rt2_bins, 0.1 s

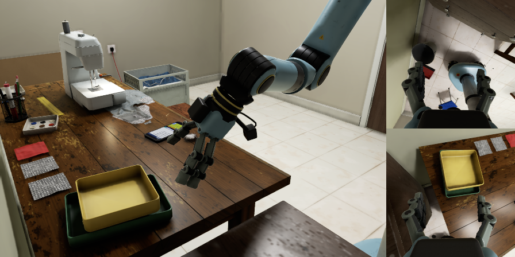R 561 -487 148, 34 -51 -79, -64 -74 20, 104. L 501 241 62, 0 0 -100, 0 -100 0, 104. Camera 989 -155 470, -75 -51 -42, -55 83 -2

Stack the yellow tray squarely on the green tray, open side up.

1 128 128 128 128 128 128 0 128 128 128 128 128 128 0
